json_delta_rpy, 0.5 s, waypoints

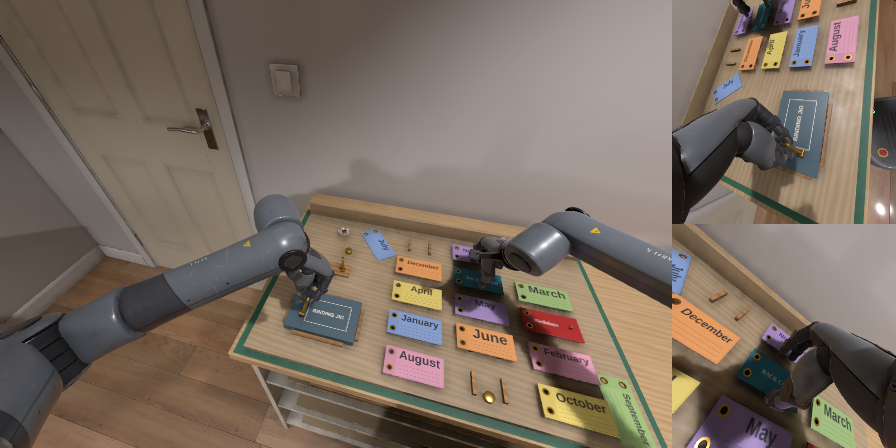R 577 -342 58, 0 0 -100, 97 -23 0, 64, tips 17 7 124, 27 87 125, 6 87 125, -13 40 67. L 474 77 83, -22 30 -93, -46 81 37, 0, tips 17 -38 124, 24 -56 124, 6 -44 67, -13 -42 60. Base. Camera 133 2 623, 73 2 -68, 3 -100 0

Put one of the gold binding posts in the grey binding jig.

{"right": {"position": {"x": 0.3, "y": -0.3, "z": -0.3}, "grip": 0.67, "thumb": {"thumb_x": 0.1, "thumb_y": 0.1, "thumb_z": 0.0}, "index": {"index_x": -0.2, "index_y": 0.3, "index_z": 0.0}, "middle": {"middle_x": 0.0, "middle_y": 0.6, "middle_z": 0.0}, "ring": {"ring_x": 0.0, "ring_y": 0.0, "ring_z": 0.1}}, "left": {"position": {"x": 1.9, "y": 2.1, "z": 0.0}, "rotation": {"roll": 1.9, "pitch": -3.2, "yaw": 7.6}, "thumb": {"thumb_x": 2.2, "thumb_y": -5.7, "thumb_z": -1.7}, "index": {"index_x": -0.1, "index_y": 5.3, "index_z": -1.7}, "middle": {"middle_x": 0.0, "middle_y": 0.0, "middle_z": 0.6}, "ring": {"ring_x": -0.2, "ring_y": 0.0, "ring_z": -0.5}}}
